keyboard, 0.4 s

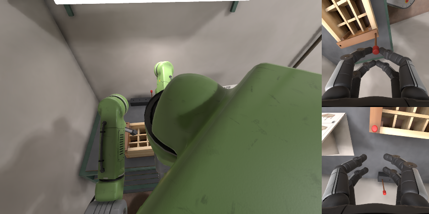R 13 608 538, 0 100 0, -97 0 -22, 38, tips 18 -27 147, 18 27 147, -18 26 147, -18 -26 146. L -211 562 283, -24 97 5, -25 -1 -97, 12, tips 18 15 146, 18 -13 146, -18 -5 146, -18 8 146. Base. Head -64 49. Camera 806, 0 76 65, 100 0 0

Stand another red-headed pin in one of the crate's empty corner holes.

L> z11 thumb 0 7 1 index 0 -6 0 middle 0 -10 1 ring 0 8 1
